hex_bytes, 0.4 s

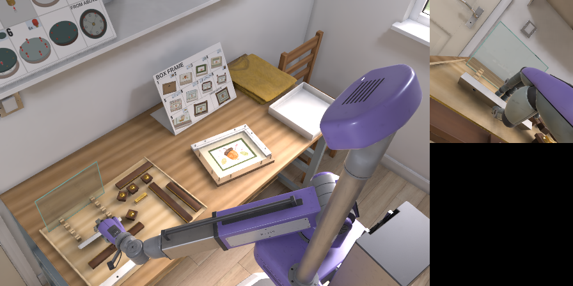R -340 1354 781, -42 82 39, -60 -57 56, 17, tips 14 32 122, 23 65 123, 6 64 123, -8 28 66, -17 30 57. Base. Camera 1390, 5 73 68, 100 -6 0

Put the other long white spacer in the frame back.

800800800800800800ADA8007E480080D80F8008008168017F780886180080D868800800800
